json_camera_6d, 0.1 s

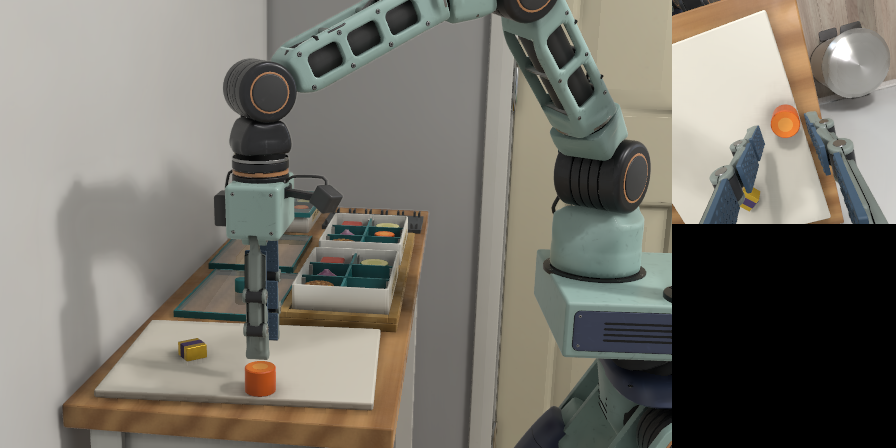R -85 125 1044, 0 97 24, -13 24 -96, 49. Base. Camera 459, 1 -97 -24
{"arm": {"position": [-0.085, 0.125, 1.044], "rotation": [0.991, 0.036, -0.126, -0.131, 0.239, -0.962], "gripper": 0.049}, "base": [0.000, 0.000, 0.000]}

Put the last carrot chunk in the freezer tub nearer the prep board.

{"arm": {"position": [-0.087, 0.141, 1.049], "rotation": [0.991, 0.036, -0.126, -0.131, 0.239, -0.962], "gripper": 0.049}, "base": [0.000, 0.000, 0.000]}
